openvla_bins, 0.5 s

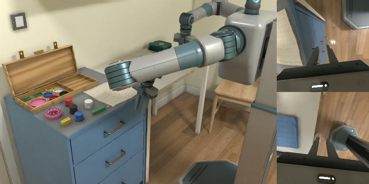R 279 -198 1727, -1 89 46, 81 28 -51, 30. L 8 95 1462, -19 80 57, 76 49 -42, 34. Base. Camera 1548, 1 -89 -46

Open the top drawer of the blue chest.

128 128 128 128 128 128 61 95 170 116 167 107 171 67 128 128 128
